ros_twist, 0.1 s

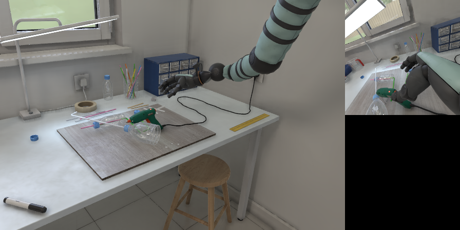R 583 -48 189, 21 79 -58, 97 -23 4, 70, tips 15 4 125, 24 89 125, 5 89 125, -15 89 122, -37 89 109. Base. Camera -298 660 578, 70 -59 -40, -64 -77 4

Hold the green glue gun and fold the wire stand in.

twist: {linear: {x: -0.001, y: 0.001, z: -0.091}, angular: {x: 0.00, y: 0.00, z: 0.00}}
gripper: {position: 0.070}
thumb: {thumb_x: 0.000, thumb_y: 0.000, thumb_z: 0.000}
index: {index_x: 0.000, index_y: 0.000, index_z: 0.000}
middle: {middle_x: 0.000, middle_y: 0.000, middle_z: 0.000}
ring: {ring_x: 0.000, ring_y: 0.000, ring_z: 0.000}
little: {little_x: 0.000, little_y: 0.000, little_z: 0.000}
cmd_vel: {linear: {x: 0.000, y: 0.000}, angular: {z: 0.00}}
